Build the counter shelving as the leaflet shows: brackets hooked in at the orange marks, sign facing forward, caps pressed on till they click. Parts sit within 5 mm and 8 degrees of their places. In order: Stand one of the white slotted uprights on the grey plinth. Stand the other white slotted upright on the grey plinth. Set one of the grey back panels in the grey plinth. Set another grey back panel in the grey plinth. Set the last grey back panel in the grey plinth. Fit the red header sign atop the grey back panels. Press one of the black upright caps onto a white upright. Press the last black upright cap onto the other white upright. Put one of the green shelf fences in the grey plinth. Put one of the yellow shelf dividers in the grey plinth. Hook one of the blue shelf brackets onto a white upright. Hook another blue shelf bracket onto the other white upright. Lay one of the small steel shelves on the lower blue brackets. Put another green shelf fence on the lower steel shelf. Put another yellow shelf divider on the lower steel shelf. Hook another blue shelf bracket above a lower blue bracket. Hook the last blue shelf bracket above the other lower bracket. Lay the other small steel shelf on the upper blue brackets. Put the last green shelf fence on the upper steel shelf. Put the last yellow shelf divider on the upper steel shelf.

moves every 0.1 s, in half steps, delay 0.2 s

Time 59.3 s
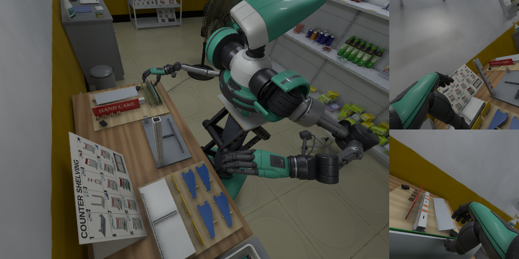C549 R436683509450585486414449500053t515514624i521582626m504583625r487582622l472584609e567661514 L546624321452585521586550493096t515512623i521394624m504394625r487393622l472396602e657618349

R432490468494534481500t499488502i501500500m500497500e403532450
R434490467493534479500t498478505i501507501m500501501r500498500l500499500e400520460
R434490465492532477500t499477504i500508501m500503501r501500500e396510459
R436492467490532476500
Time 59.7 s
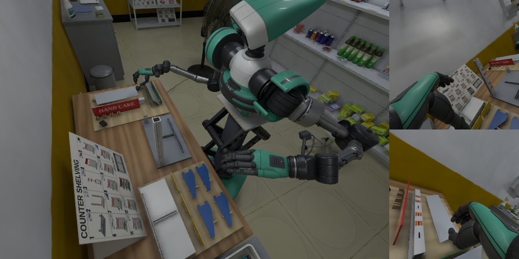C549 R422681502459591492411461523029t516531622i521573625m504576624r487578622l472580609e548670502 L546624321452585521586550493096t515512623i521394624m504394625r487393622l472396602e657618349

R444496466485526475500t500497500r500501500
R454500463480522473500
R458504463480522471500
R460506463484526470500
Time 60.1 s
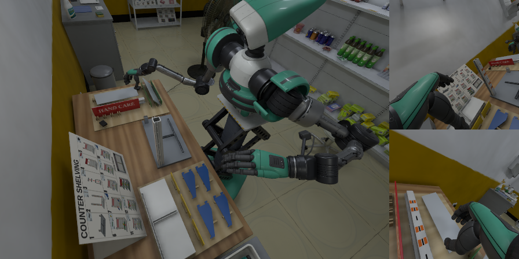C549 R411681495473596490412480544047t515516624i521577625m504578625r488578622l472580609e527671493 L546624321452585521586550493096t515512623i521394624m504394625r487393622l472396602e657618349

R460506463489528472500
R461506460494530475500
R463506460499534477500
R464506461503536478500
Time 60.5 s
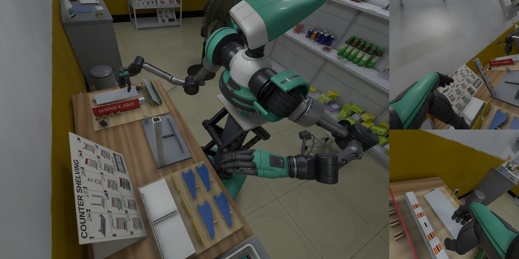C549 R403682487490598481420503560047t515516624i521577625m504578625r487579622l472580609e510666484 L546624321452585521586550493096t515512623i521394624m504394625r487393622l472396602e657618350

R467506465509538482500
R470506468513538487500
R475514470514534491500
R479522475513528494500
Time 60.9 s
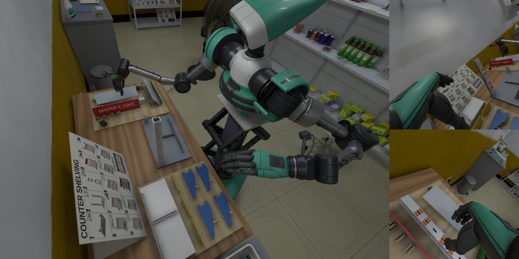C549 R396684479500599485440512579047t515516624i521577625m504578625r487579622l472580609e496657475 L546624321452585521586550493096t515512623i521394624m504394625r487393622l472396602e657618349

R485528482509522495500
R490530489506516498500
R494532496504508499500
R497530499
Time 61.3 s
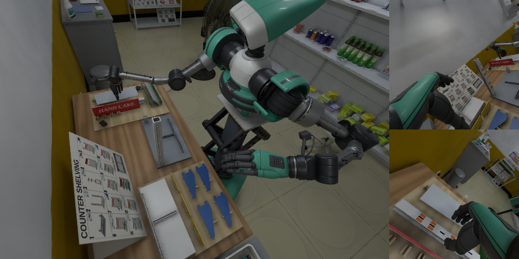C549 R393689475503600492456509589047t515516624i521577625m504578625r487579622l472580609e488648469 L546624321452585521586550493096t515512623i521394624m504394625r487393622l472396602e657618349

hold
R500504500
hold
hold
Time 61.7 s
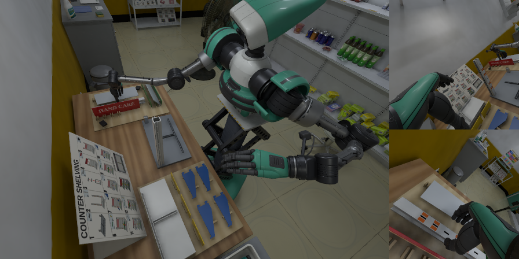C549 R392694474503600493458508590047t515516624i521577625m504578625r487579622l472580609e486646468 L546624321452585521586550493096t515512623i521394624m504394625r487393622l472396602e657618349

R500514500499502503500
R500528500497504503500
R502534499
R502530499498502501500
R500528500
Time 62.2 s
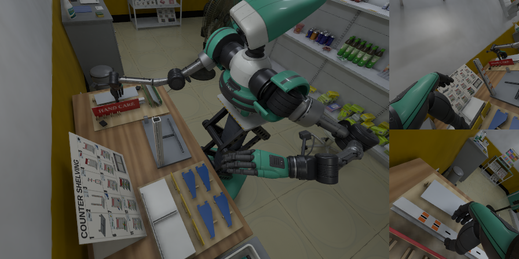C549 R392696474502600492459508591047t515516624i521577625m504578625r487579622l472580609e487647468 L546624321452585521586550493096t515512623i521394624m504394625r487393622l472396602e657618349

R500524500
R500514500
hold
hold
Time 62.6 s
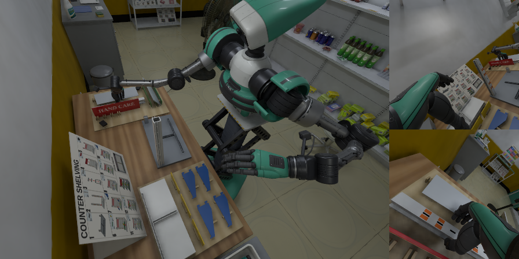C549 R392702474502600491460509591047t515516624i521577625m504578625r487579622l472580609e486646468 L546624321452585521586550493096t515512623i521394624m504394625r487393622l472396602e657618349

hold
Rt500505500i500496500m500496500r500495500l500495500
hold
Rt500505500i500496500m500496500r500495500l500495500
Rt500504500i500496500m500496500r500495500l500495500
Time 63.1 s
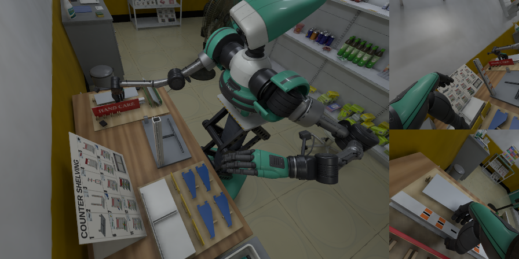C549 R392703474502600491460509591042t515518624i521575625m504576625r487576622l472577609e486647468 L546624321452585521586550493096t515512623i521394624m504394625r487393622l472396602e657618349

Rt500499500i500496500m500496500r500495500l500495500
Ri500496500m500496500r500495500l500495500
Ri500496500m500496500r500495500l500495500
Ri500496500m500496500r500495500l500495500
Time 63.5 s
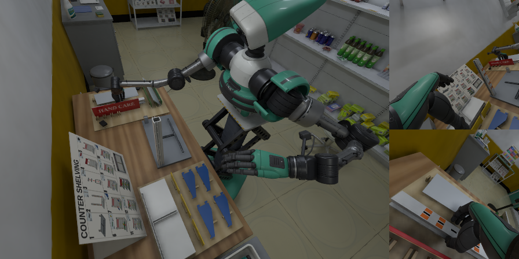C549 R392703474502600491460509591035t515520624i521570625m504570625r488570622l472571609e486647468 L546624321452585521586550493096t515512623i521394624m504394625r487393622l472396602e657618349

Ri500497500m500496500r500495500l501494500
Ri500496500m500496500r500495500l501494500
Rm500496500r500495500l500494500
Ri501496500m500496500r500495500l500495500
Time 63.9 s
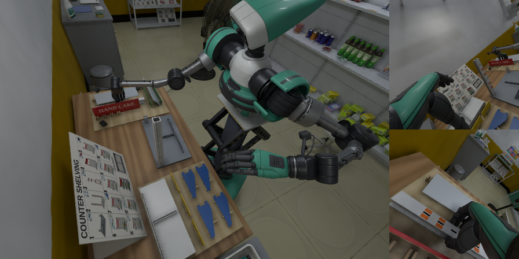C549 R392703474502600491460509591032t515519624i520566625m504566625r488564622l472564609e486647468 L546624321452585521586550493096t515512623i521394624m504394625r487393622l472396602e657618349

Ri501496500m500496500r500495500l500495500
Ri500496500m500495500r500495500l500494500
Ri500496500m500501500r500499500l500495500
Ri500496500
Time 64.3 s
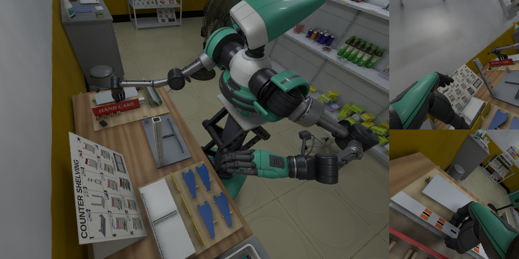C549 R392703474502600491460509591028t515519624i521561625m504562626r487558622l472557609e486646468 L546624321452585521586550493096t515512623i521394624m504394625r487393622l472396602e657618349

Ri500496500m500501499
Rt500511499i500497499m500497499r500498499l500504500
Rt502524495i499491496m500493498r500496499l500504500
Rt503536489i499484493m500490497r501495498
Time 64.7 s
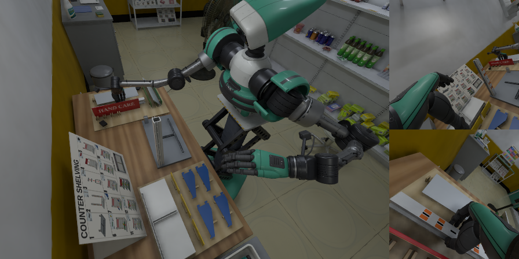C549 R392703474501600491460509591027t515518624i521558626m504563625r487558622l472553609e486647468 L546624321452585521586550493096t515512623i521394624m504394625r487393622l472396602e657618349

Rt504538486i499481491m500489495r501494498
Rt504538486i499478490m501486494l500499500
Rl500498500
Rm501485494r501493497
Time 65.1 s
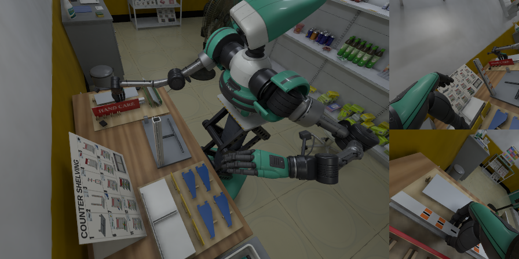C549 R392703474502600491460509591024t515522624i522560626m504563626r488558622l472557609e486647468 L546624321452585521586550493096t515512623i521394624m504394625r487393622l472396602e657618349

hold
R500488500
R500466500500502500500
R498440501i498479491m500492496
R498420501
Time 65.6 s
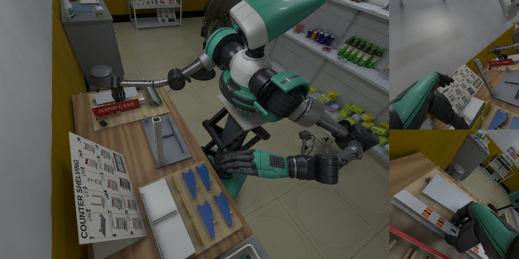C549 R392702474502600491460509591020t516523624i522558625m505558625r488557622l472555609e487647468 L546624321452585521586550493096t515512623i521394624m504394625r487393622l472396602e657618349

R500410500
R499408504
R500414525508500504500
R502422563520502508500
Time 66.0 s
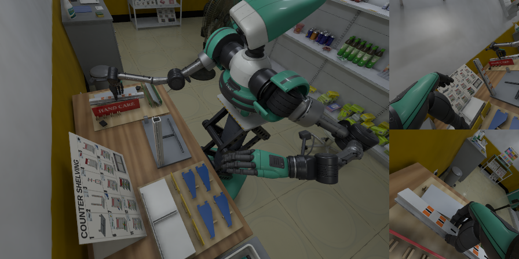C549 R392686474501600491460508591020t517524624i521559626m504558625r488557622l472555609e486646468 L546624321452585521586550493096t515512623i521394624m504394625r487393622l472396602e657618349

R504434594529504511500t501536486
R505442610534506512500
R506446614534506514500
R506448614534506514500
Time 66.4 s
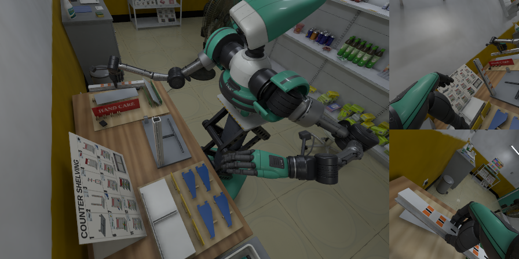C549 R392672489495600506462493592020t517524624i521559626m504558625r488557622l472555609e486647472 L546624321452585521586550493096t515512623i521394624m504394625r487393622l472396602e657618349

R506446612536506513500t500536486i499478490m500493497
R505444610537506515500e513504565
R506436606541504516500e516502568
R508426599543500515500
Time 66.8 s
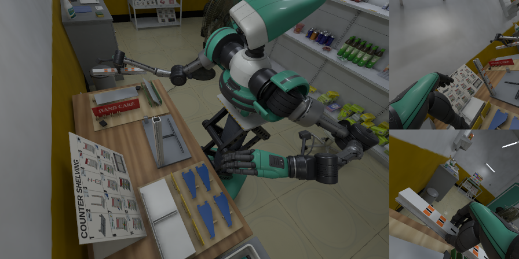C549 R393661513487594531468467589020t517524624i519559625m504558625r488556622l472555609e489650483 L546624321452585521586550493096t515512623i521394624m504394625r487393622l472396602e657618349

R511412583547498516500
R513400570551494515500
R515392552555492513500t499536486r500496498
R515386539559488512500
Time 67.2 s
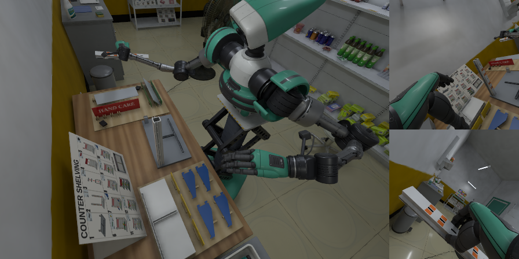C549 R395645533477578558474438574020t517524624i518559625m504558625r488555621l472555609e493650497 L546624321452585521586550493096t515512623i521394624m504394625r487393622l472396602e657618349

R515388520561486511500
R515392501561482511500
R514402478559480508500e534476571
R514412460559476506500
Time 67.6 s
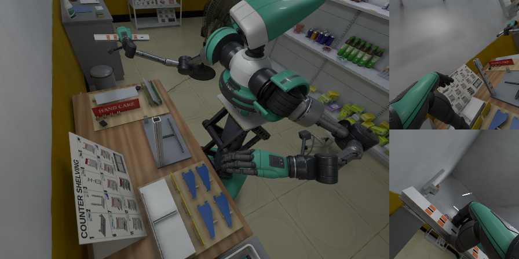C549 R397621541466547582475412540020t516524624i518559625m504558625r487555621l472555609e498649510 L546624321452585521586550493096t515512623i521394624m504394625r487393622l472396602e657618349

R511424439558474504500t498536486i502477489r501497499
R512434422558472502500
R512448410558472497500
R516462402558470496500e525454551
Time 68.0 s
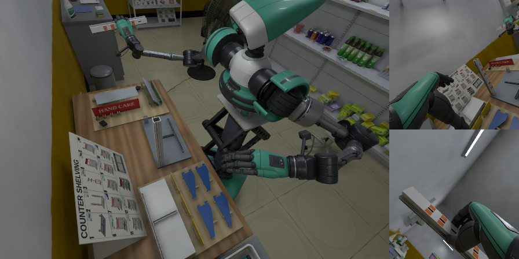C549 R399602531450509586475403496020t516524624i517559625m504558625r488555621l472555609e505643524 L546624321452585521586550493096t515512623i521394624m504394625r487393622l472396602e657618349

R520480394555468494500e527450550
R526496388552466491500
R530514387549466490500
R532528388547466489500
